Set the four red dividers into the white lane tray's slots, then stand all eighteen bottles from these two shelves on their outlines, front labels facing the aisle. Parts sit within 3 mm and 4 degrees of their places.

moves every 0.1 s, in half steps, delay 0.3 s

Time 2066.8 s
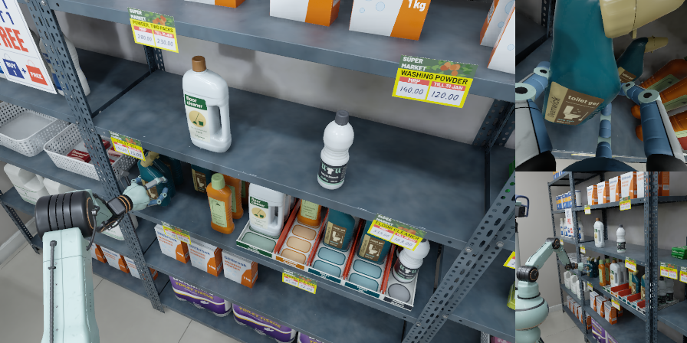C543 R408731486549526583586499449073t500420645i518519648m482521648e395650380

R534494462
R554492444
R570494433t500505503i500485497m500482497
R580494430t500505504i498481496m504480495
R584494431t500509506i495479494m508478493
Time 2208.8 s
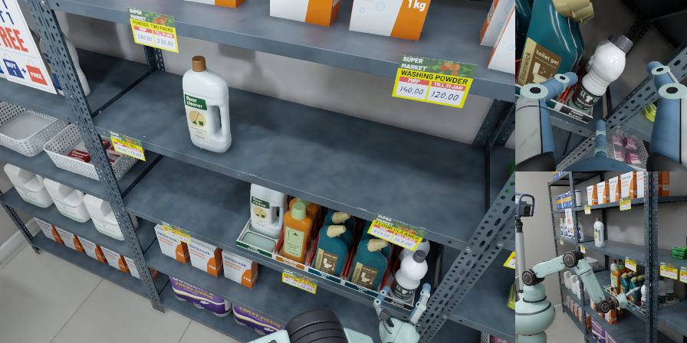C543 R595730375541501591591493459118t500453647i567539647m434538646e522658315

hold
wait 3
R494500503497500494500t500477499i497498499m505498500
R487500505494502485500
R483498506488502477500i497498499m505498500
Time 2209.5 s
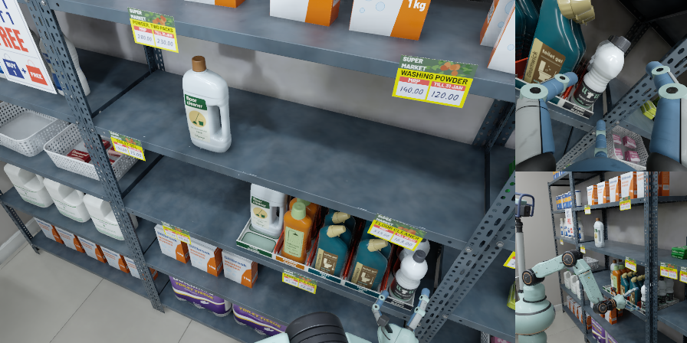C543 R593730373541500591591493460118t500453647i567539647m434538646e522657313

R479498508487502470500i496498500m502499500
R477498510485502468500
R477498510485500468500
R477498510484500466500
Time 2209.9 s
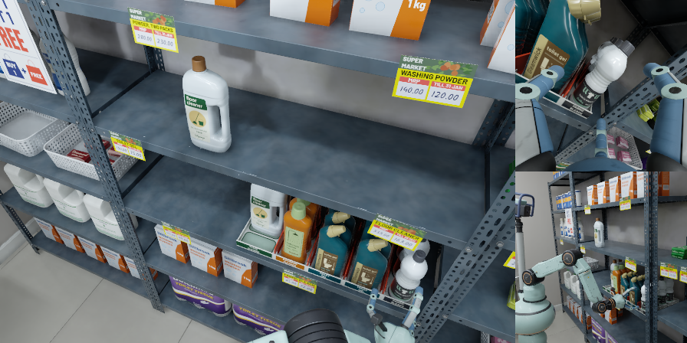C543 R591730374541501591589481460126t500431647i564537646m438536646e521656314

R475498509484502466500
R475498509485502468500
R475500509485502468500
R477500510484502466500
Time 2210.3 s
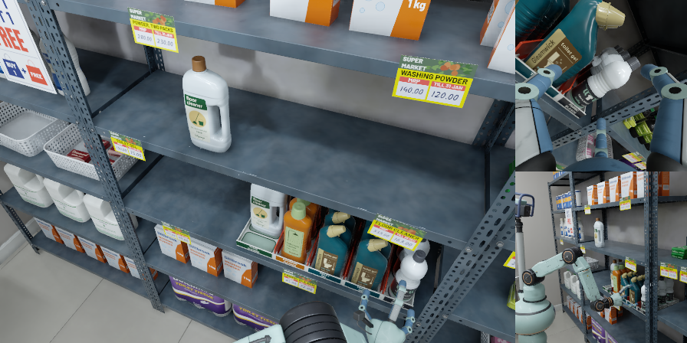C543 R586730376542501591581455463125t500430646i561535647m439535646e519653316

R477498510484500466500
R475498509483500468500
R475498509483502468500
R477498510486502466500
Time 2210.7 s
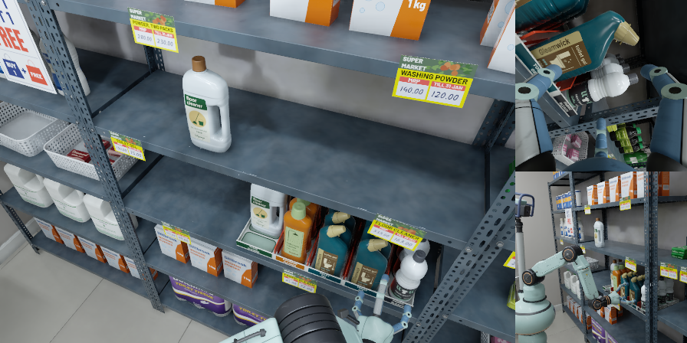C543 R580730378544500590566432468125t500430646i561535647m439535646e517651319

R477500510486502466500
R475500509483502468500
R475498509483502468500
R475498509483500468500
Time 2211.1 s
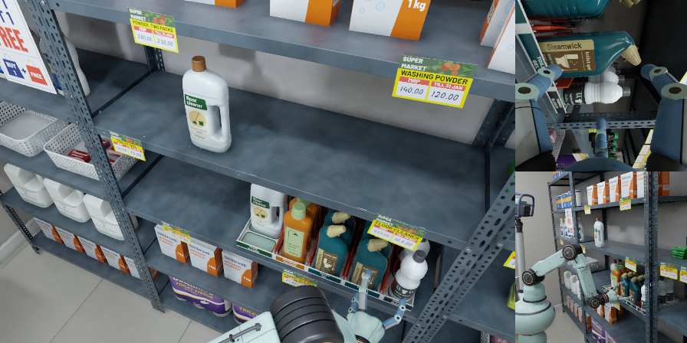C543 R575729380545500589545414477125t500430646i561535647m439535646e515649321

R477500510483500468500
R477500510483502468500
R477500510483502468500
R475498509483502468500
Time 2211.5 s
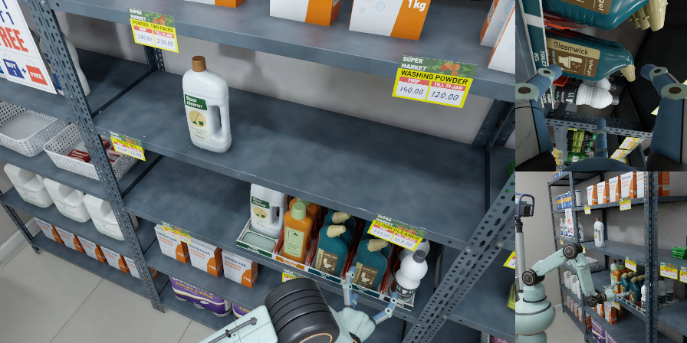C543 R569729382546500589522403488125t500430646i561535647m439535646e513647324

R475498511483502468500
R477498510481502468500
R475500509481502468500
R475500509483502470500
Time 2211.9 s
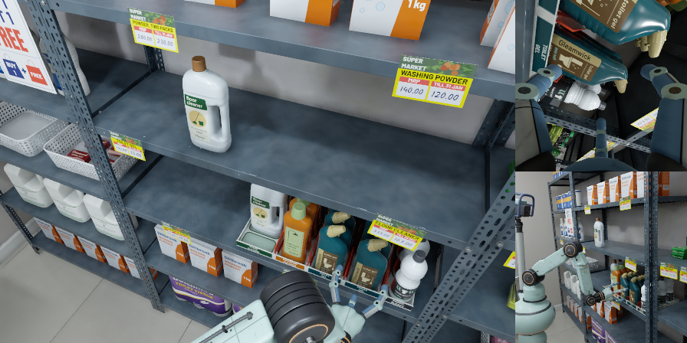C543 R564729384547500588498400501125t500430646i561535647m439535646e512646326

R477500510483502470500
R477498510483502468500
R477498510481500468500
R477500510481500468500
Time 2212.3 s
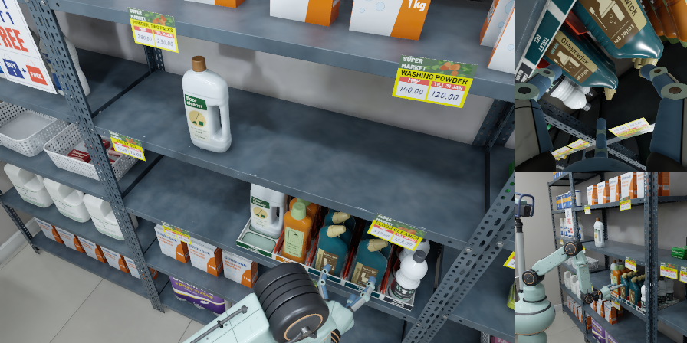C543 R559729386548500587473405515125t500430646i561535647m439535646e509645329

R475500509481502470500
R475500509481502470500
R477498510483502468500
R477500510481502468500
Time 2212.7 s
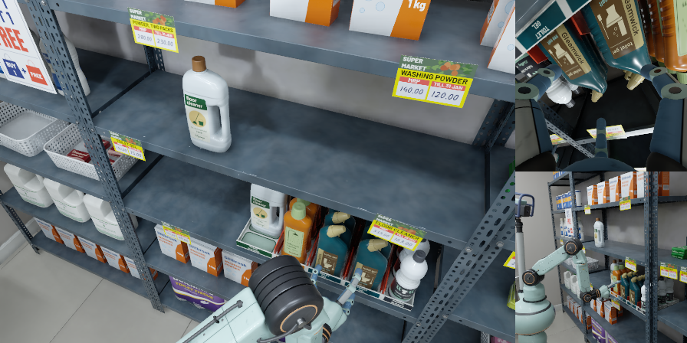C543 R554728388549500587451417527125t500430646i561535647m439535646e507644332

R477500510481502470500
R475498509481502468500
R475498509481502468500
R477500510481502470500
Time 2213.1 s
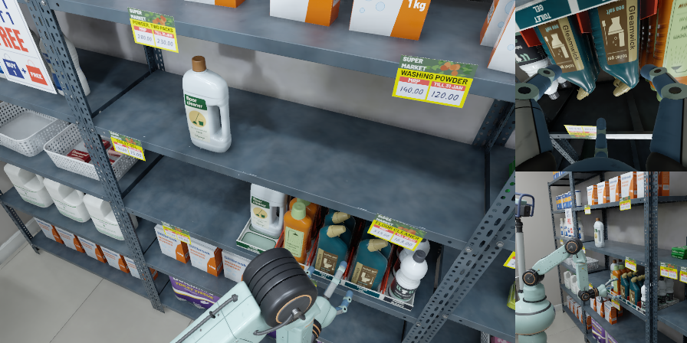C543 R548728391551500586434436539125t500430646i561535647m439535646e505643336

R477500510481502470500
R477498510481500470500
R475498509481500470500
R477500508483502470500
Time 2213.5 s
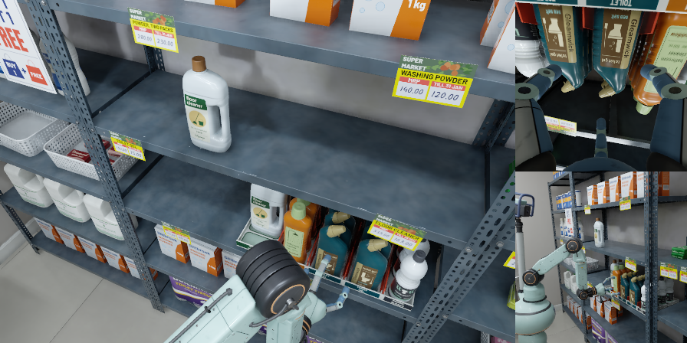C543 R543728393552500585422460548125t500430646i561535647m439535646e502642339

R479500508483502472500
R483500506486502480500
R489500505491500487500
R496500502497500494500
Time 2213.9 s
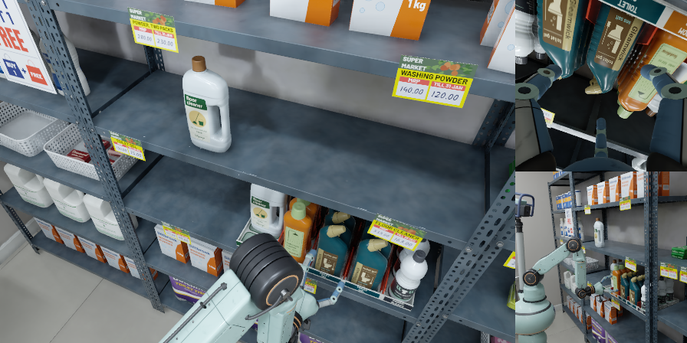C543 R538728395553500585416486552125t500430646i561535647m439535646e499642343

hold
R500500500500500500500
hold
hold
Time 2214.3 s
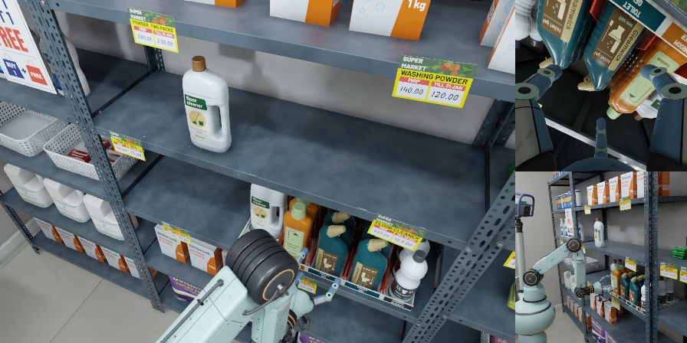C543 R535728396553500585415500553125t500430646i561535647m439535646e498641345

B500502500
B500506500
R498500502 B500511500
B499516500
B499520500
B499523500
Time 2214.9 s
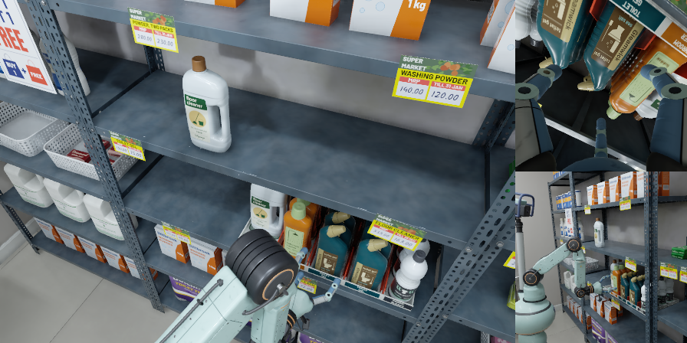C543 R535728396553500585415500553125t500430646i561535647m439535646e497641345

B499526499
B499529499
B499532500
B499534500
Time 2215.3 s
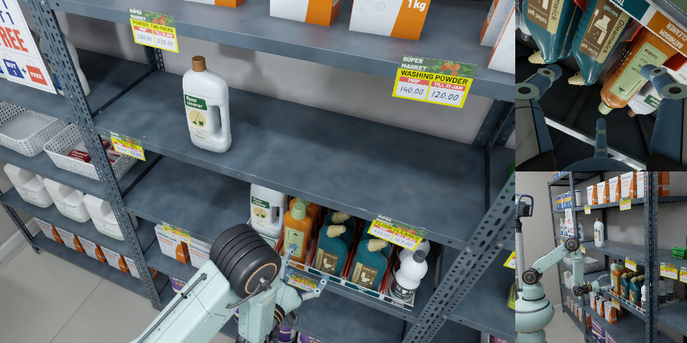C543 R526728399553500585415500553125t500430646i561535647m439535646e489642348

B499535500
B499536500
B498537499
B498537499
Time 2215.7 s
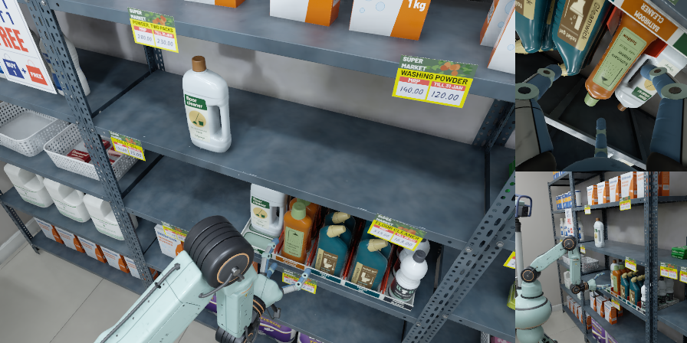C543 R514728404554500584416500554125t500430646i561535647m439535646e476641353

B499537500
B499535500
B499533500
B499531499
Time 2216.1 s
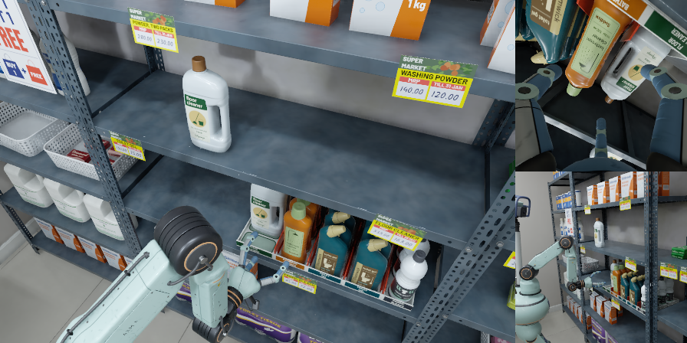C543 R499728410554500584416500554125t500430646i561535647m439535646e461641359

B499529499
B499526500
B499522500
B499518500
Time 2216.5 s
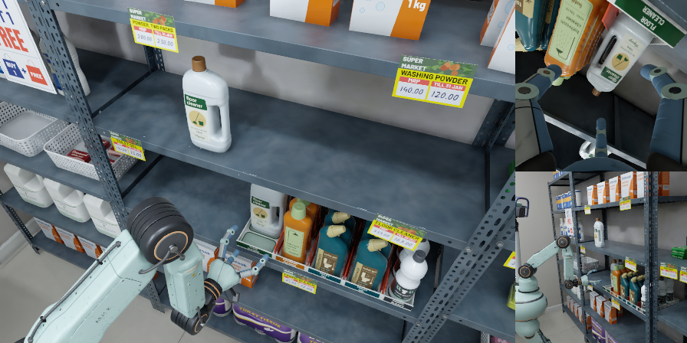C543 R485728416554500584416500554125t500430646i561535647m439535646e447641365

B499514500
B500510500
B500506500
hold
